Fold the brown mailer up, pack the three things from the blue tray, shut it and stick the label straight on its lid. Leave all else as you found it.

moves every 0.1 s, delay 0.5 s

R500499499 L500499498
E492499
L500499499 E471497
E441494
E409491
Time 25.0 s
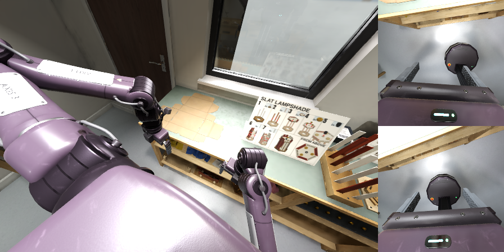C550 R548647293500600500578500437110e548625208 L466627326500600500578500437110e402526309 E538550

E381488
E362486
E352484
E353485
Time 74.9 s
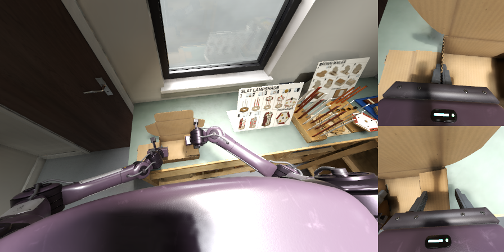C558 R507678330496594534599500512070e582615265 L454691327492579561599500513003e395603249 E492558

R503514502506499502500
R500513502507499502490e506489514
R502510503507500501500
R502509504507500501490
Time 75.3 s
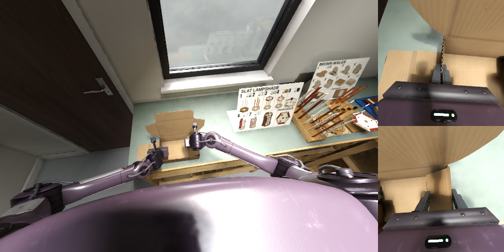C558 R507684332496592539599500512047e585612270 L454691327492579561599500514003e395603249 E492558

R502509504505501501500
R502508504504501500493
R501505503
R500504502501500500493
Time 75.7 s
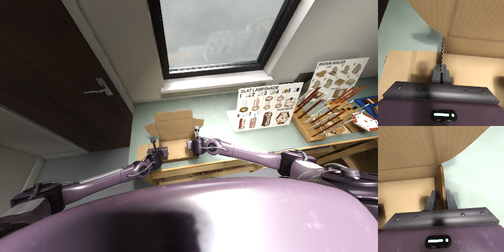C558 R509688334494588548599500513022e589607275 L453692328491579561599500514003e395603249 E492558

R500503502500501500493
R499503501500501500495
R499503501500501500495
R499502501500501499495
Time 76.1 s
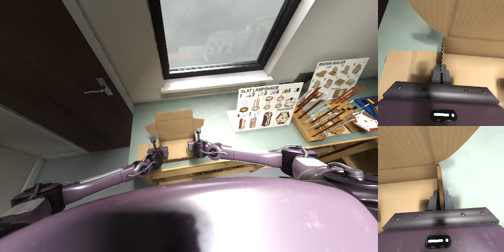C558 R510690335493584554599500513013e591605278 L454692328491579561599500514003e395603249 E492558

hold
hold
hold
hold
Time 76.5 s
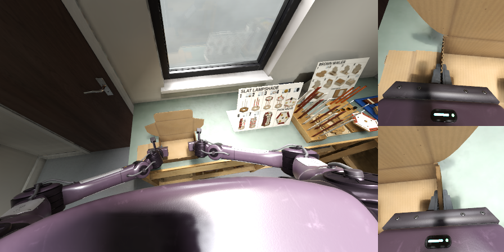C558 R510690335492584554599501513009e591604278 L454692328491579561599500514003e395603249 E492558

R498502501501501500508
hold
R498503501
R498506501
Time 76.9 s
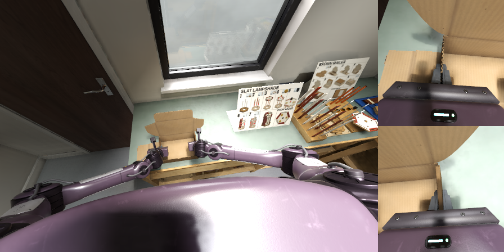C558 R510690335493584553599500513008e591604278 L454692327491579561599500514003e395603249 E492558

R499510501500501500500
R499513500
R499515499
R499516499
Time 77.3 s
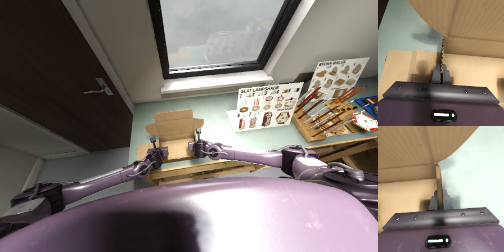C558 R510690335493584554599500513009e591604278 L454692327491579561599500514003e395603249 E492558

R499517499
R499517499
R499518500
R499519500
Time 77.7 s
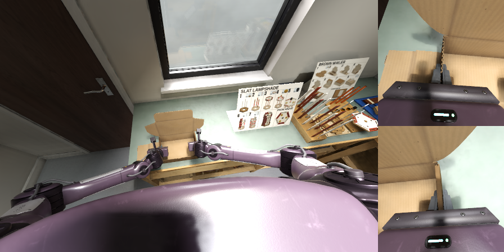C558 R510692336493584554599500513010e590605278 L454692328491579561599500514003e395603250 E492558

R499520500
R499521500
hold
R499521500
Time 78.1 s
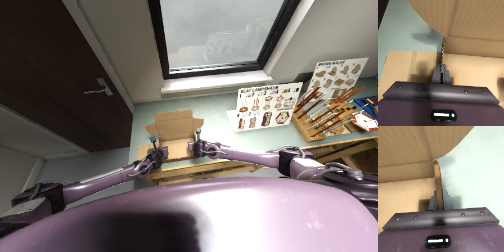C558 R510694336493585552599500513010e589606278 L453692328491579561599500514003e395603250 E492558

R499519500
R499510500
R499500500
R498498500
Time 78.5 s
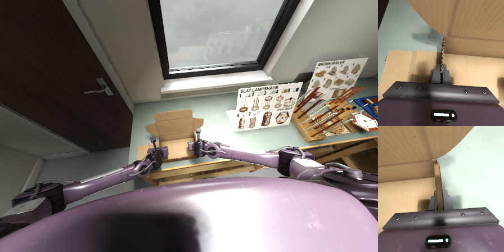C558 R510694337493586551599500513010e588606278 L453692329491579561599500514003e395603251 E492558

R498498500
hold
hold
R498500500502500501490 L502500499500501500515
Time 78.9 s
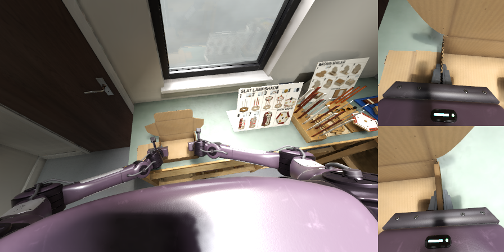C558 R510693335493586551599500513010e589606277 L454692328491579561599500514003e396603250 E492558

L502500499500501500513
hold
hold
hold
hold
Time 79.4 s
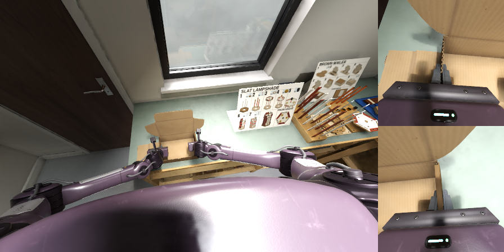C558 R510693335493585552599500513010e590606276 L454692327491579561599500514003e395603249 E492558

L500489499
L500468497
L500453496
R499500499502501500500 L500451495e483485494
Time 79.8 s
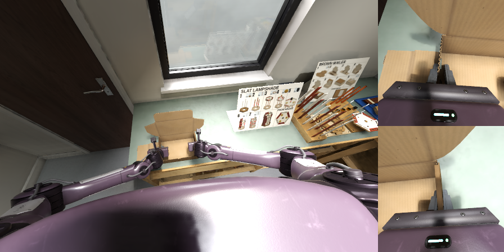C558 R510693335493585553599500513009e589606277 L454692327492579561599500513016e395603249 E492558

L494463493497500497484
L481483491493501493500
L470499488490501490500
L465504487488502488500
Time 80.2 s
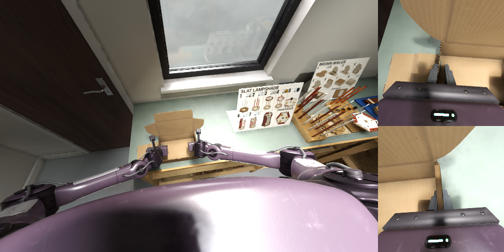C558 R510693335493585553599500513009e589606277 L454682326492579561599500513016e393601248 E492558

L458508488487503485500e482476488
Re498499504 L450513490486503483500e482472493
L446517494488503483500
L447519498491503483500
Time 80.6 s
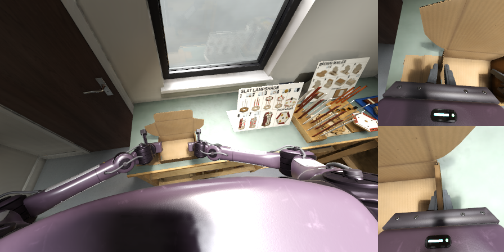C558 R510693335493584553599500513009e589606277 L449670323498583556599494512016e385595240 E492558

L448519499492503483500
L453516499493503485500
L474509499496502491500
L494502499
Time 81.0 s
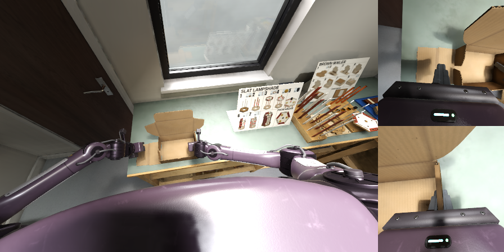C558 R510693335493584553599500513009e590605277 L430674319520590539596474511000e378585233 E492558

hold
L502499499
hold
hold
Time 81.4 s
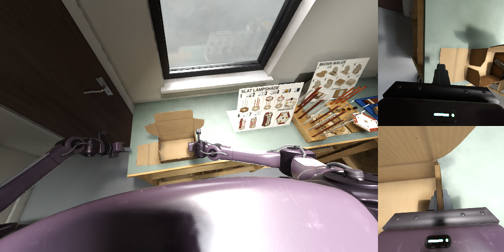C558 R511693335494585553599500513009e590605277 L409682319542586527588454511000e377583235 E492558

hold
L502499499
hold
hold
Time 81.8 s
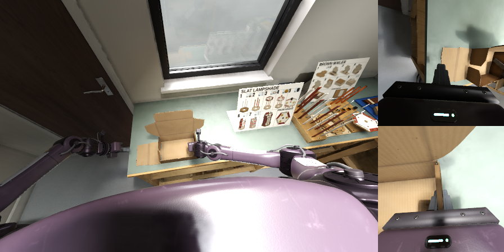C558 R510693335493584553599500512009e590605277 L408682319543586527588453511000e377584236 E492558

R500500500501500501500 L501500499
R500501500501500504500 L503505499499500499500
R500500500500500508500 L505510498498501498500
R501500500500500510500 L505512498499501497500
R501500500500500509500 L506512498499501498500
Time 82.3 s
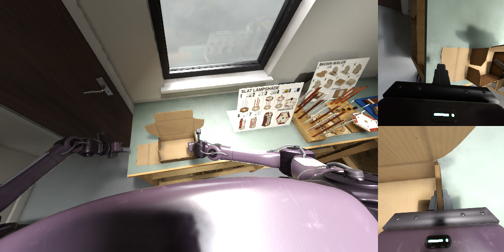C558 R510693335494584553599500512009e590605277 L409682319543586527588453511000e377584236 E492558

L515511500499501498500
R500500500502500500500 L523509502500500498500
R500500499502500497500 L524508502
R499500499502500494500 L522508502
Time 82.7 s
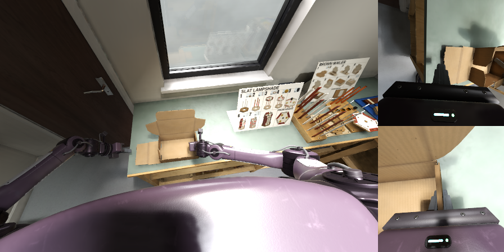C558 R511693335487584552599507512009e592605276 L410685318545586525587451511000e378585237 E492558

R497500499502500493500 L524506503500500501500
R493500499503500495500 L528504503
L527502502
L529500501500500500500
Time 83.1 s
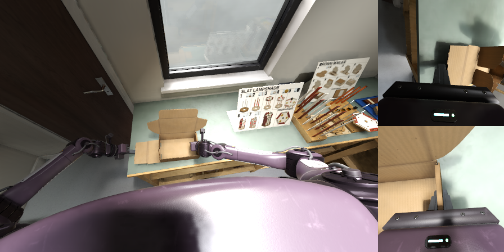C558 R511693335484584552599511512009e594604275 L417691319548584524585448511000e381590239 E492558

L528495500501500502500
L524489499502499504514
L512481503503498508510e493492495
L508476501503498511540
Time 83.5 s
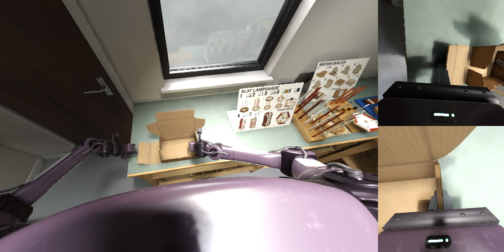C558 R512693335494585553599500512009e591605277 L423692321546585524586450512000e384593241 E492558

L506478500503498515540
R499500499 L505481499502498518540
R499500499501500500500 L507483500502499519540
L510484501502499518540
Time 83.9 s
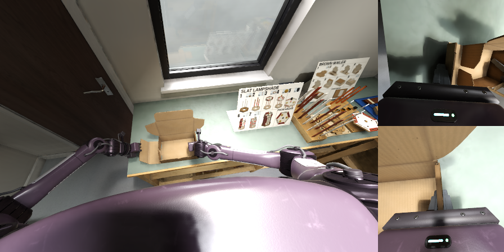C558 R511693335494585553599500512009e590605277 L431688321542587526588454512000e384593239 E492558

L516485501502499518540
L521486502502500516540
L516491501501500510540
L507498499500500504540
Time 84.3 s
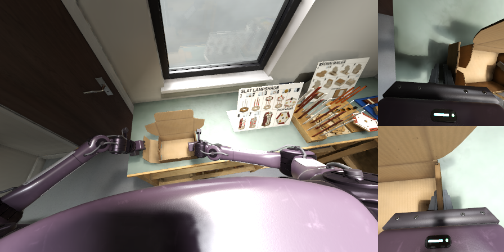C558 R511693335493584553599500513009e590605277 L434679321520593531596475513010e381590239 E492558

L501502498500500501529
hold
hold
hold
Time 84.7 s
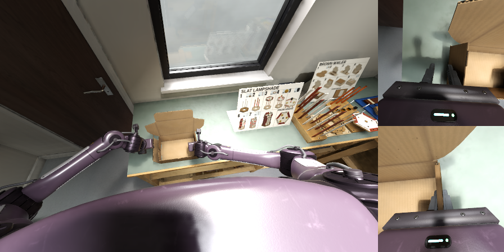C558 R510693335493585553599500513009e590605277 L441673322497594534599498513039e386594244 E492558

L507502502499501501500
L515501504
L520501505
L523501504
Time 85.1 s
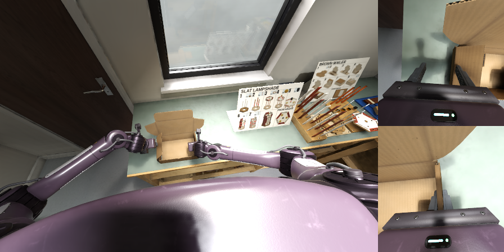C558 R510693335493585552599500513009e590606277 L441672322496594535599499513075e387596246 E492558

L525502502500501499500e514508513
L523505501500501499496e513506511
L518509501
L514512501500500500483
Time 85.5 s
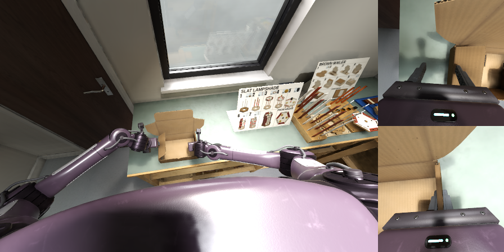C558 R511693335494585553599500512009e590606277 L445672324495594534599501513074e390598248 E492558

L510515501
L506517502502500500472
L502517502503500500500
L498516502504500501481
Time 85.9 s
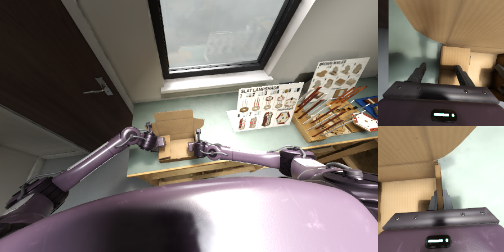C558 R510693335494585553599500512009e589606277 L455674325496594534599500512075e395601252 E492558

L496516502506500501500
L498517502507501500488
L497514502507500500500
L498512501507500500490
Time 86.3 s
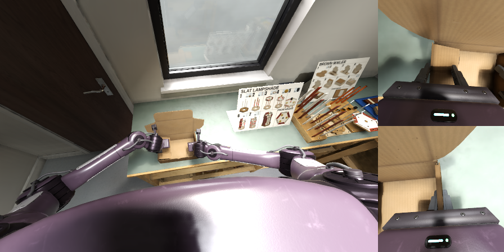C558 R510693335493585553599500512009e589606277 L458681326496593536599500512049e398603253 E492558

L497509503507500500500
L497509503507500500490
L495510504505500501500
L494510504503500501490
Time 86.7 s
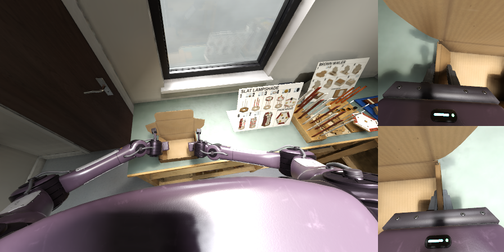C558 R511693335494585553599500512009e589606277 L456687328494590544599501512028e396601254 E492558

L493511504
hold
hold
hold
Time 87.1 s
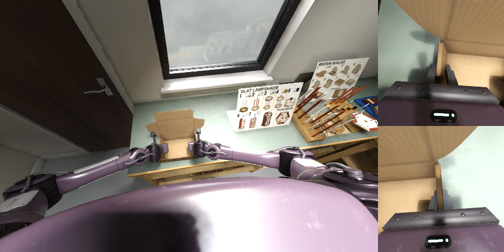C558 R510693336494585553599500512009e589606278 L455688329495584553599499512022e392598255 E492558

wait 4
L494505504
L494500504
L495498503
L497496501
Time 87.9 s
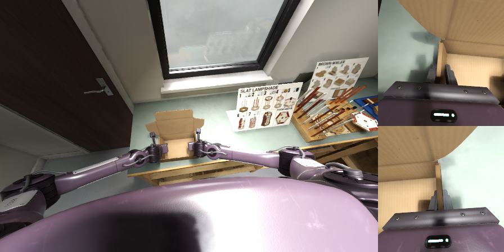C558 R510693336494585553599500512009e588606278 L455688329496584554599498511021e392598255 E492558

L498496499
L499498499500499502490
hold
hold
hold
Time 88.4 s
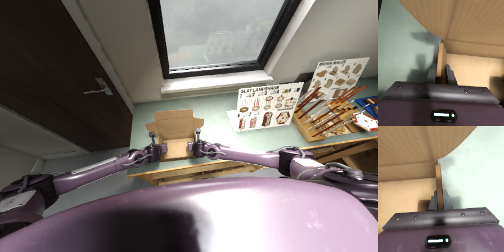C558 R510693335494585553599500511009e589606276 L454687329496584554599498511020e392597253 E492558

hold
hold
hold
L500501500500499502524
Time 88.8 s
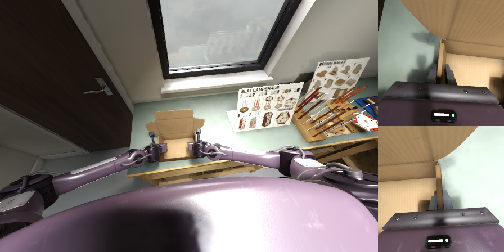C558 R510693335493584553599501511009e589606277 L454687329495584554599498512019e392597254 E492558

L501502500
L505502500e505502507
L508501501
L510503501
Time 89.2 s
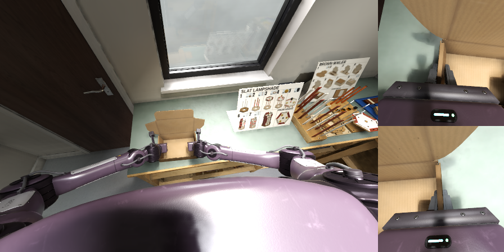C558 R510693335493584553599501511009e589606277 L454687329495584554599498512018e392597253 E492558

L507505501
L503505499
L501504499500500500490
L498505498500500500490
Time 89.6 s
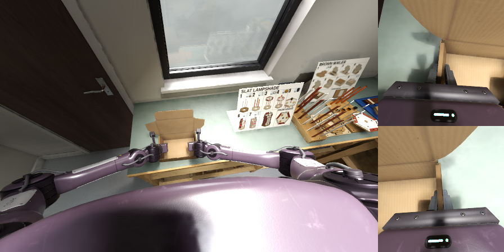C558 R510693335494585553599500511009e589606277 L455687329495584554599499512025e392597254 E492558

L496504498500500500490
L494502498
L494500499500500500474
L495500499
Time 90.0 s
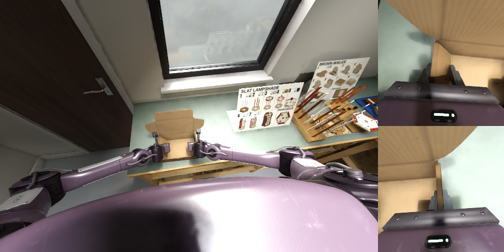C558 R510693335494585553599500512009e589606277 L457689329493584554599500512043e395599256 E492558

L495499499501500501477
hold
L499500499500500500490
L501500500500500500492
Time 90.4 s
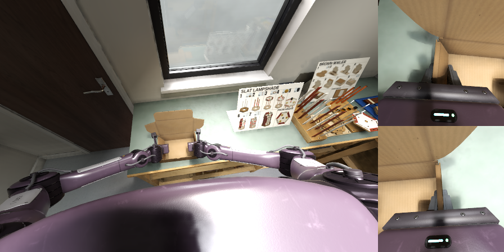C558 R510693335493585553599500512009e589606277 L455690329494584554599500512033e394598255 E492558

L501500500500500501493
L502500500500500501495
L502500500500500500495
L502500500500500500495
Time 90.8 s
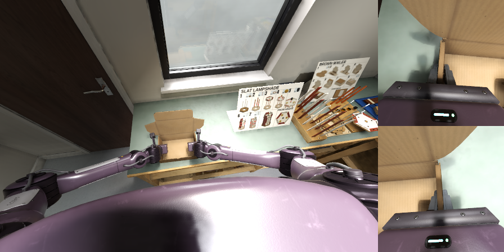C558 R510693335493585553599500512009e590606277 L454690329494584554599499512015e393598255 E492558

hold
hold
hold
hold
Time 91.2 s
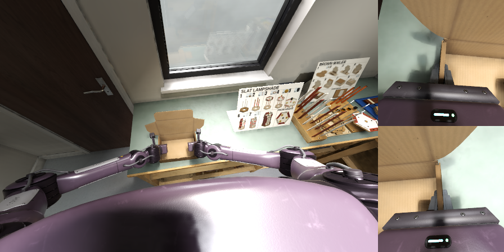C558 R510693335494585553599500512009e590606277 L453690329494584554599500512010e393598255 E492558

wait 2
L502500499500499500507
hold
L503502499
L503506500
L502510500
L502514499500500500500
L502514499
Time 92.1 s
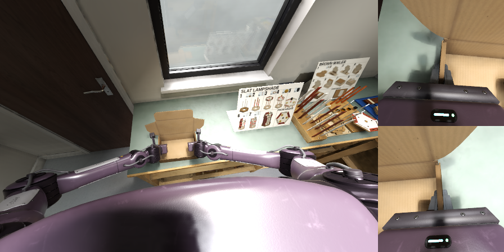C558 R510693335494585553599500512009e589606277 L453690329493584554599500512009e393598255 E492558

L502515499
L502516499
L502518499
L502519499
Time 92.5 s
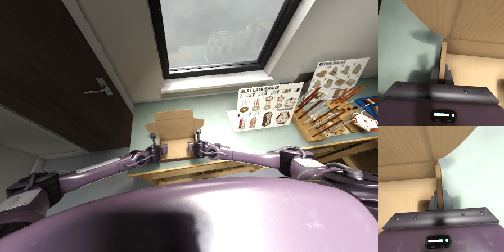C558 R510693335494585553599500512009e589606277 L453692330493584554599500512010e394598256 E492558

L502520500
L502521500
L501521500
L501521500
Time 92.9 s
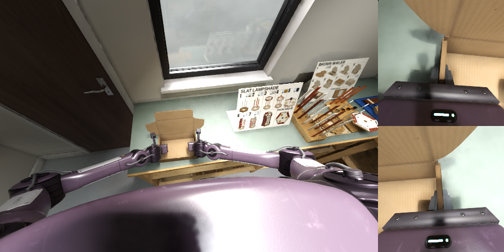C558 R510693336494585553599500512009e589606278 L453693330494585553599500512010e394599257 E492558

hold
L501515500e505502506
L501504500e501498504
L502498500e499498502
L502498501
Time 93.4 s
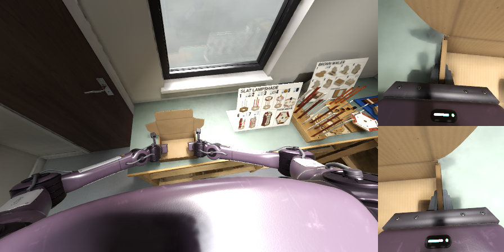C558 R510693336494585553599500512009e589606279 L453693331494585552599500512010e395600257 E492558

hold
hold
R499501500501500500521 L502499500502500500520
hold
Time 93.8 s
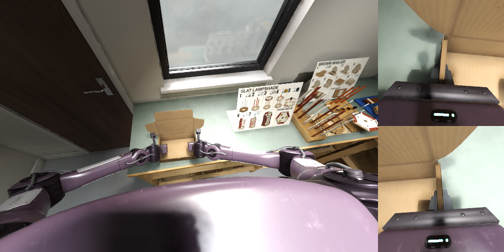C558 R510693335494585553599500512009e589606277 L453693329493585552599500512010e394599256 E492558

hold
hold
hold
hold
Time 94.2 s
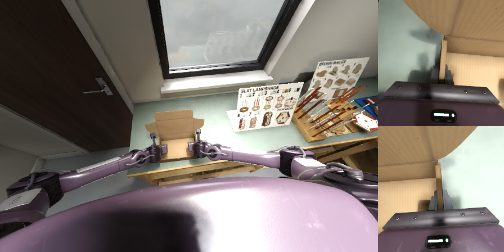C558 R510692335494584554599500512009e590605277 L453692329493585553599500512010e394598256 E492558

R502489493 L502488493
R503466482e518489498 L503464482
R507451472499501499500 L499444477501499502500
R512450465495503496500 L493437480500499506500
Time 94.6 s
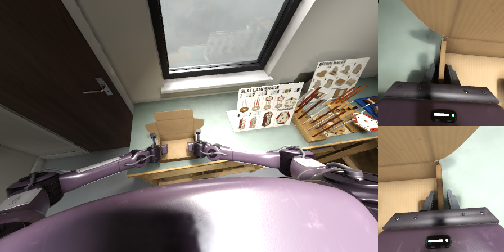C558 R510692335493584553599500512030e589606277 L453692329494584553599500512030e394598256 E492558

R516460464491504493540 L489442488500500510540
R520472469489505491540 L486453496500500513540
R523480471488506489540 L484460501500500514540
R528485471488506490540 L483459503500499515540
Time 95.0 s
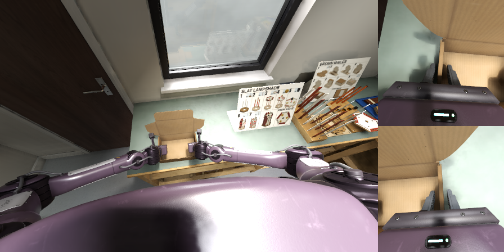C558 R511680327494585553599500512030e596602274 L454678322493584554599501512030e388594250 E492558

R538492468489503495540 L478451503499499518540
R547499466491500499540 L472444503500499518528
R553508469494498504540 L466445505504499512500
R554514475497496507529 L462451510508500503500
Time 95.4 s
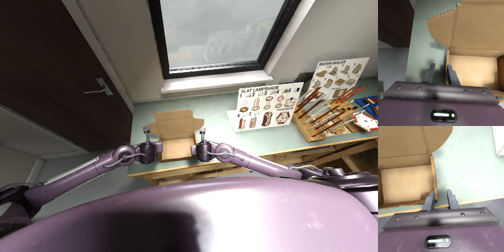C558 R517667315505591541599491507030e597608260 L449658320481582554598515512030e386594245 E492558

R551515478499495508500e487474434 L458462516513502492500
R547514480499496507500e480481451 L455470519517503483500e483481458
R530509486499498504500e486490474 L453472520519504479500e481475456
R511503494 L455473519519504478500e485474460
